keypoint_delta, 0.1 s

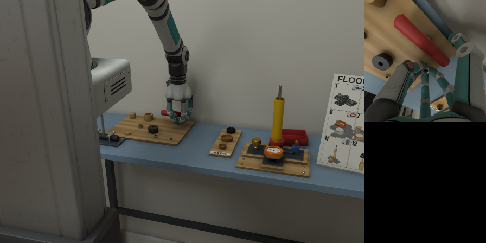R -22 549 1350, 0 100 0, 86 0 -51, 13, tips 0 -14 148, 79 -26 147, 9 12 148, -9 12 148, -15 -5 148. Base. Camera 1356, -1 38 92, 100 2 0

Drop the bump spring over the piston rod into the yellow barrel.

R500471500511500494488500508t500509497i500500500m493493495r505492496l502502498
